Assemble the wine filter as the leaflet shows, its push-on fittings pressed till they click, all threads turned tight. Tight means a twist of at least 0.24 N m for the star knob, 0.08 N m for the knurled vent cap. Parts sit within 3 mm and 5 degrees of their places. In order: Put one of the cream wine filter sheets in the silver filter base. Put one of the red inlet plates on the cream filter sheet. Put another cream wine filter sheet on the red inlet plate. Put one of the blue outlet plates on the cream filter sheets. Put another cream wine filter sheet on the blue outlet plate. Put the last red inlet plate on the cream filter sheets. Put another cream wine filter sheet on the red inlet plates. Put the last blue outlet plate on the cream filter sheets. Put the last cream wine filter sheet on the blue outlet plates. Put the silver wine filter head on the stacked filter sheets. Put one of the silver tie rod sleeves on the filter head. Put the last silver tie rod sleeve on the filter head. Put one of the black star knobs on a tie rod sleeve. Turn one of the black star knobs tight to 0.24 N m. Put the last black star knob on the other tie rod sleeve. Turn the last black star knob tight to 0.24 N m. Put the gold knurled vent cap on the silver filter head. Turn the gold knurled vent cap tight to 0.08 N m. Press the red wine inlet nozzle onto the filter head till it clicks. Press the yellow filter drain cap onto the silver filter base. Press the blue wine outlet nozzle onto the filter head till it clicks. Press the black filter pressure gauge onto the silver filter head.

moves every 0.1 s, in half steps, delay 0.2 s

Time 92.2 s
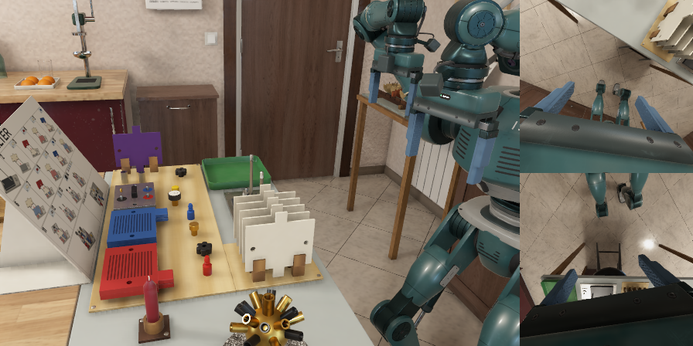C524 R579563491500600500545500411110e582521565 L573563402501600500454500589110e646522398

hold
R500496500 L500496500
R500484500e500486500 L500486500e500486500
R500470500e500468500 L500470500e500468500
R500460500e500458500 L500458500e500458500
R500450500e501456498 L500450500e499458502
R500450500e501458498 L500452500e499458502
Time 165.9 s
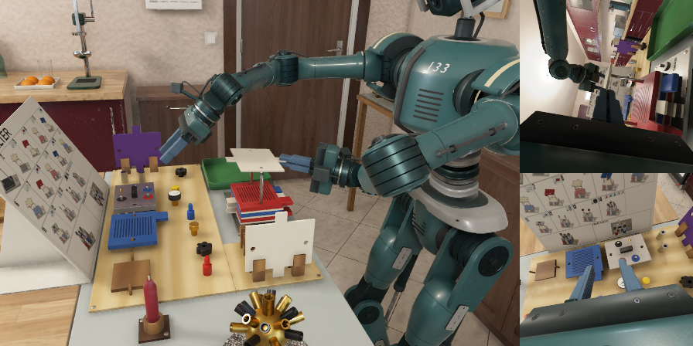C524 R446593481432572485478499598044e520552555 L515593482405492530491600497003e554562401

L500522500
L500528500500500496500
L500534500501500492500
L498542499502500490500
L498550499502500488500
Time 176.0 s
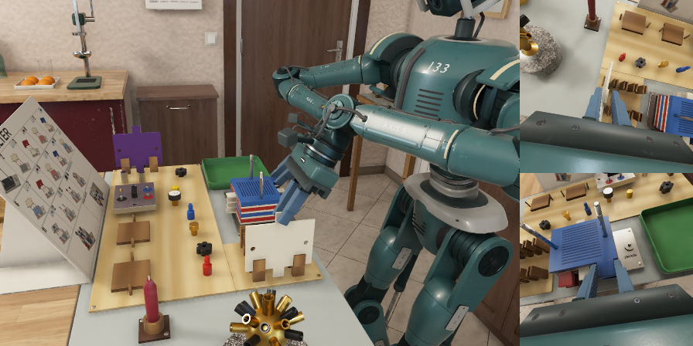C524 R513612492431570485479500598029e526565571 L511596416452587488478501597018e587546366

hold
hold
hold
hold
hold
hold
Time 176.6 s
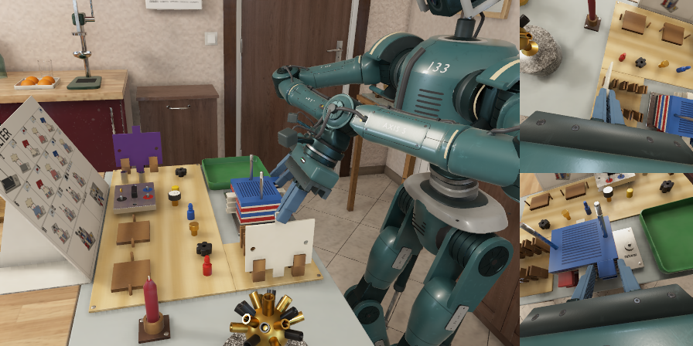C524 R513612492431571485479500598040e526565571 L511596416452587488478501597003e587546366

hold
R506490502 L500484500
R511476504 L500462500
R514456503 L500434504501504503500
R512440502 L500418511499512504500
R507424503501502496500 L501430526491528512500e507472498
R496416505500504494500 L499456547485544522500
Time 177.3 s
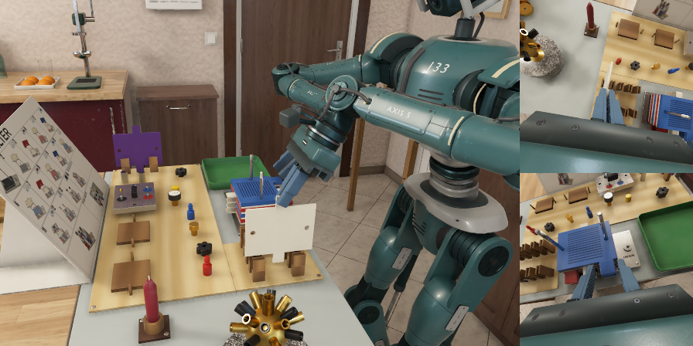C524 R516605493431571485479500598040e525563571 L511585417451586490480500598003e587543366

R474430512501504492500 L499484570478558530500
R448452523502506488516 L501502592471564536500
R421472534501506487500 L503508604465562540500
R398486543500506489500 L503508606460558543500e455512523
R387492549502506490500 L504508607457554546500
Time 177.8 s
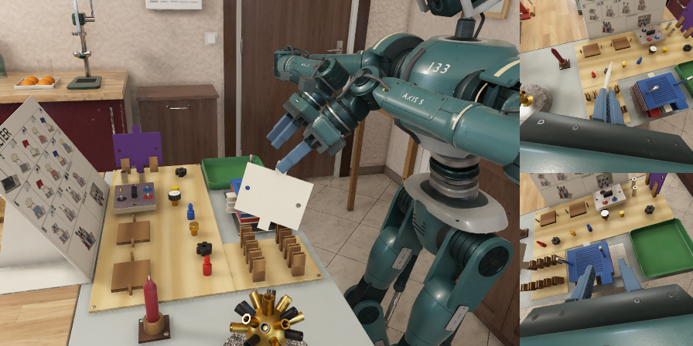C524 R508587497437577489483500598047e525552574 L511578435428570504526522594003e587542366

R383492550502506490500 L504508607454550547500
R381492549502508490500 L505506605451542550500
R380490551502508490500e503496503 L506504603450538554500e419522572
R383490550502506490500e495490492 L507504595446532557500e425516579
R385492548502506490500 L506508581446524559500e433518581
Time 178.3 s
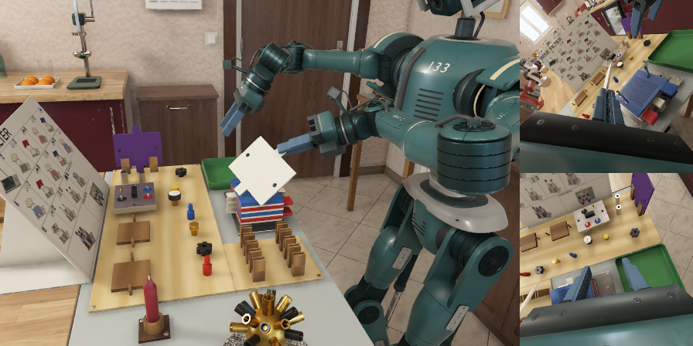C524 R473585512446584494490500600056e529549585 L513580467408533521539578549003e566548382

R398494543504506491500 L503522559446516557500e447526576
R416494535503506493500 L503538537450512554500e464528561
R445496522501504496500 L503546516464508540500e480528542
R470498512501502498500 L500546504477502526500e494540521
R488498504 L499532502489500513500e506542502
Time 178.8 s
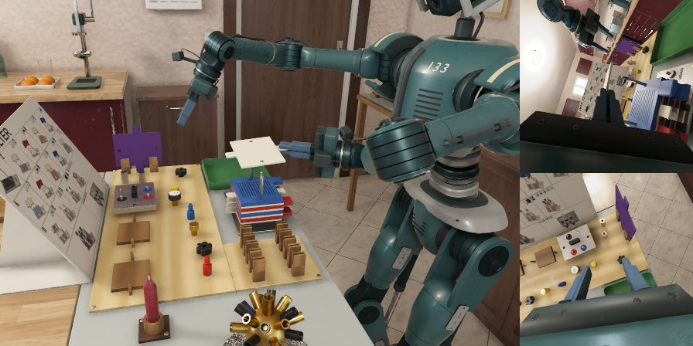C524 R450583523453588498495500600056e526547579 L515587481404499529500600505003e554553399

L500518500e509530493
hold
hold
hold
hold
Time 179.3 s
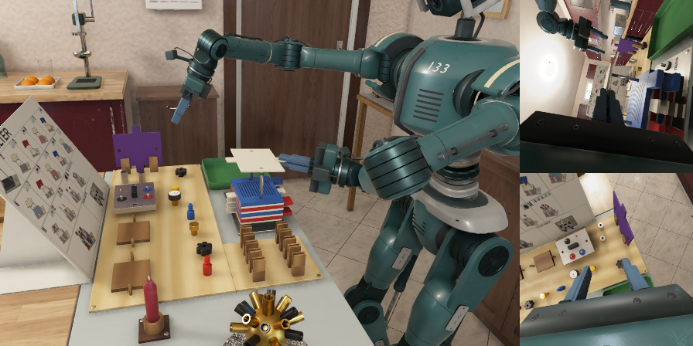C524 R447583524454589498495500600056e526546577 L515593482405493529491600498003e554562400

hold
L500504500497500501500
L502508501497500503500
L502512501
L500516500
L500520500
L500524500e510528495
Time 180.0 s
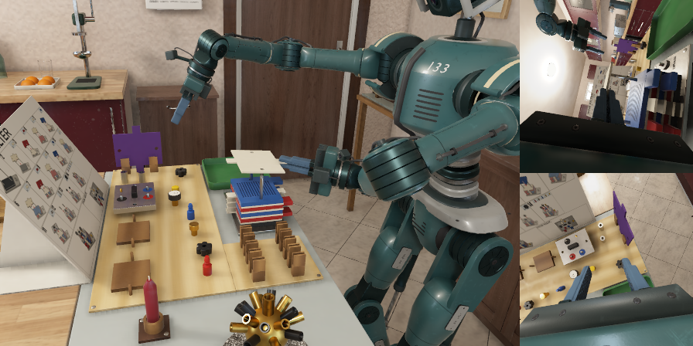C524 R447583524454589498495500600056e526546577 L515594482405492530490599496003e554563401

L500528500500500494500e517534489
L498534499502500490500
L500538500504500489500
L500538500504500491500
L500530500500500494500
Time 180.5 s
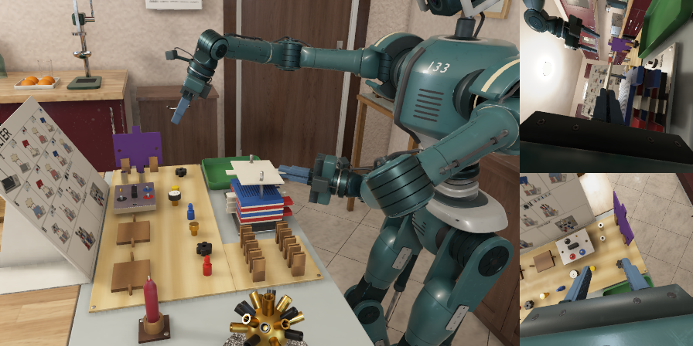C524 R447583524454589498495500600056e526546577 L515602482405495529494600497003e557569400

L500520500
L500510500
L500502500500500500510
L500500500
hold
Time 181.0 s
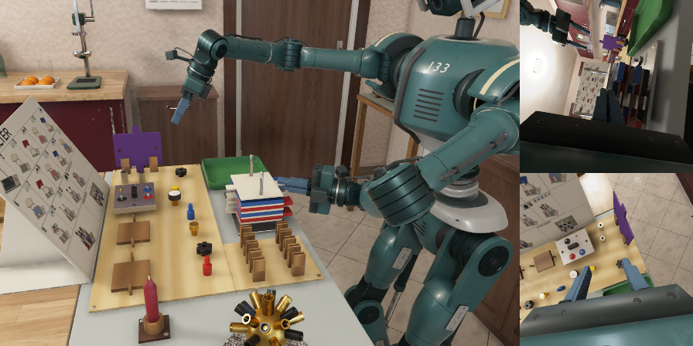C524 R447583524454589498495500600056e526546577 L515609482404500529499600498003e558573400

hold
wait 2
L512500496
L524498492e502498494
L529484492
L524464492501500496500
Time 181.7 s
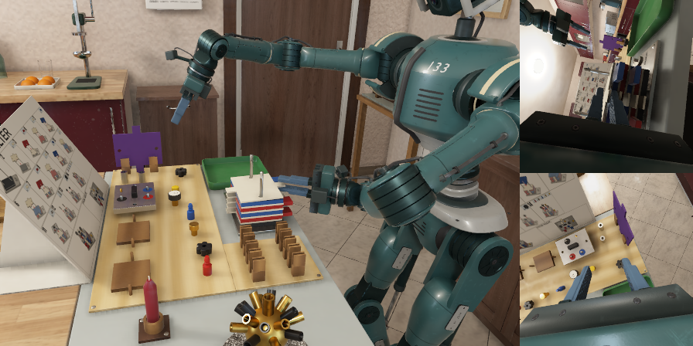C524 R447583524454589498495500600056e526546577 L516609482404500529499600498013e558573400

L515436495507498481500
L505416498513498464500
L497422497518496451500e510450461
L491436495521492444500e519482467
L483454489521488439533e517500477
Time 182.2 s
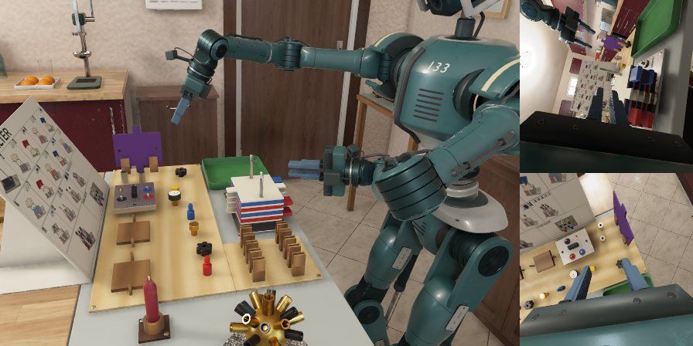C524 R447583524454589498495500600056e526546577 L521596480405512528514599503013e559565394

L467476479520484435500e508482486
L449492470520478431500e498466495
L434498464519470428500e487460506
L428500460516466429500
L428498458511462431500
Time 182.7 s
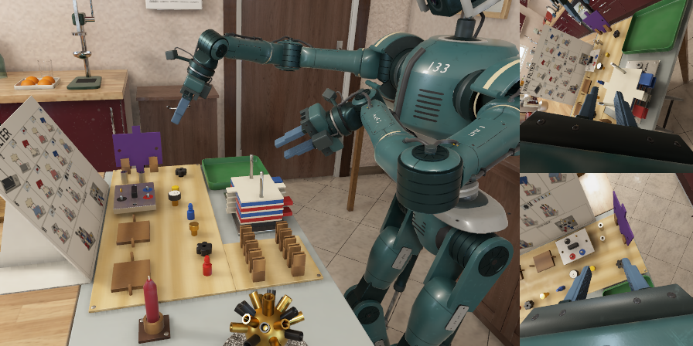C524 R447583524454589498495500600056e526546577 L513585475423560523564572527034e561559388

L432498459508462434500
L443498465503464441500
L449496466498464448500
L454496470494464453500
L461496474493466457500
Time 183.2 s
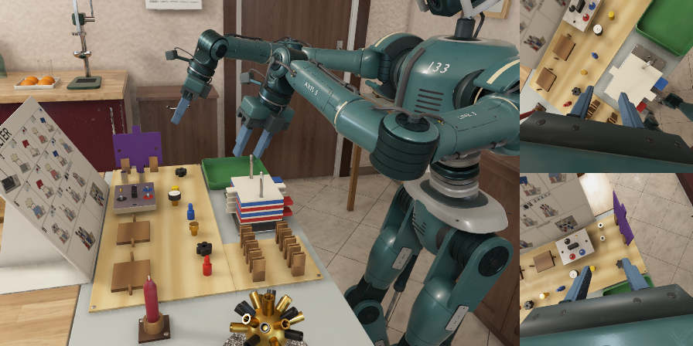C524 R447583524454589498495499600056e526546577 L492584463473596508578517560046e551549403

L473498481493474467500
L487500489493486485500
L496500494495494496500
R501500498
L499500497500500500500
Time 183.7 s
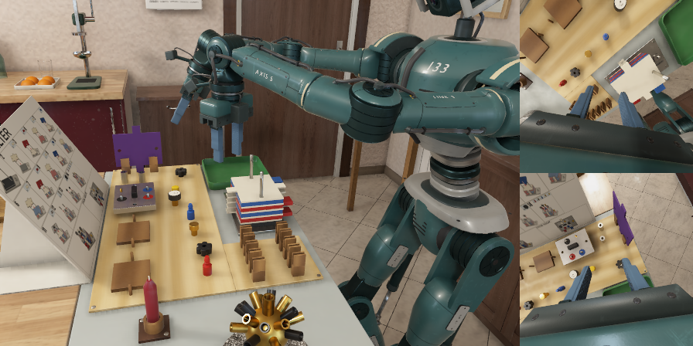C524 R447583524454589498495500600056e526546577 L485583458501600500564499576046e546544419

hold
hold
B503498505
B512493519
B524486537
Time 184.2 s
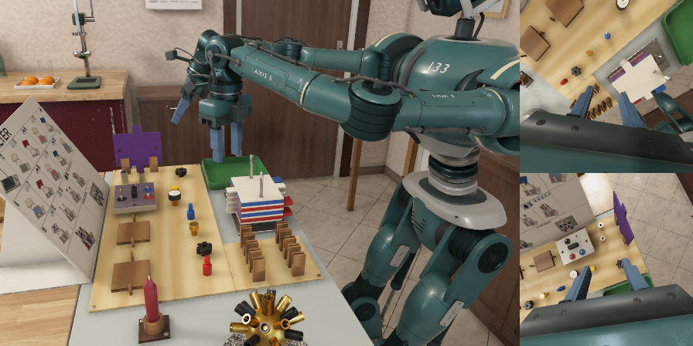C524 R447583524454589498495500600056e526546577 L485583458501600500564499577046e546543419

B533481550
B536480554
B532482549
B523487535
L504498501 B510495516
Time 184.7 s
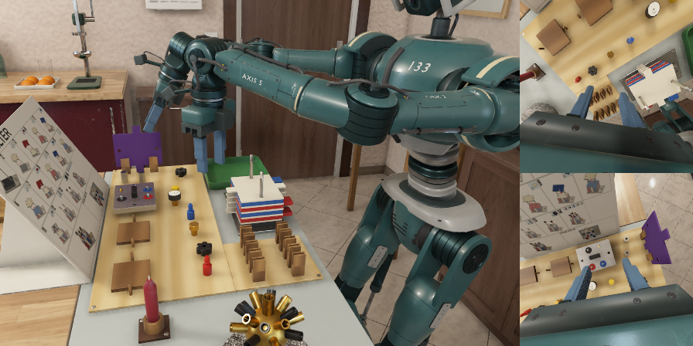C524 R430583503455589492481500598056e500546567 L476583443501600500553499585046e543544413

hold
hold
hold
hold
hold
